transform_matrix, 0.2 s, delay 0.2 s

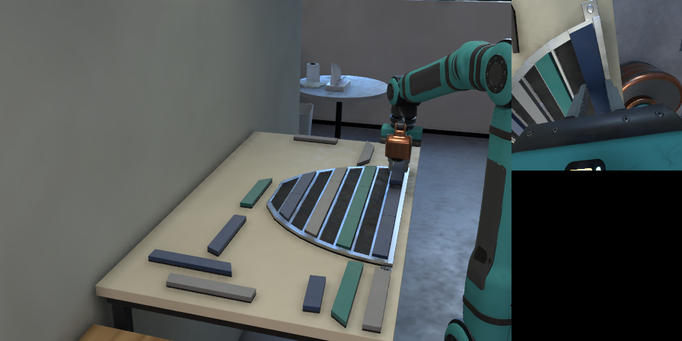R 366 -454 850, 0 0 -100, -99 -14 0, 32. Camera 70 1096 1449, 41 -84 -37, -90 -44 -1
matrix: 0.137 -0.991 0.000 0.366 -0.991 -0.137 -0.003 -0.454 0.003 0.000 -1.000 0.850; gripper: 0.032

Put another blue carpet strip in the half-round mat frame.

matrix: 0.137 -0.991 0.000 0.365 -0.991 -0.137 -0.003 -0.454 0.003 0.000 -1.000 0.843; gripper: 0.022
